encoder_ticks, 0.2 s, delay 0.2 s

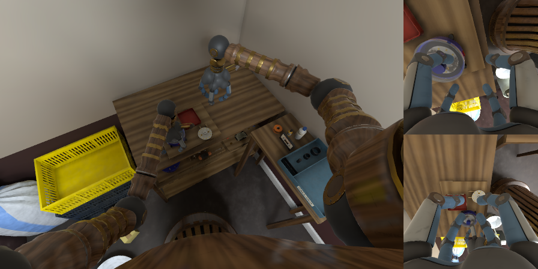R joints 44 63 -89 92 62 -92 -103, 710 -207 267, 1 0 -100, -87 49 0, 48, tips 0 -34 179, 33 0 179, 0 33 179, -33 0 179. L joints -11 14 -14 87 1 -105 67, 586 50 86, -5 8 -100, -74 -67 -1, 99, tips 0 59 179, 62 -4 179, 0 -60 179, -60 0 179. Torso joints 623. Camera 100 -16 1010, 48 -10 -87, -20 -98 0
2544,2762,1040,3092,2758,1005,871,48,0,-34,179,33,0,179,0,33,179,-33,0,179,1920,2207,1894,3035,2055,855,2809,99,0,59,179,62,-4,179,0,-60,179,-60,0,179,623

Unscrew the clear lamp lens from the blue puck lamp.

2544,2762,1040,3095,2758,1004,874,48,0,-34,179,34,0,179,0,34,179,-34,0,179,1923,2316,1904,2879,2074,896,2787,100,0,60,178,62,1,180,0,-59,178,-60,0,179,622
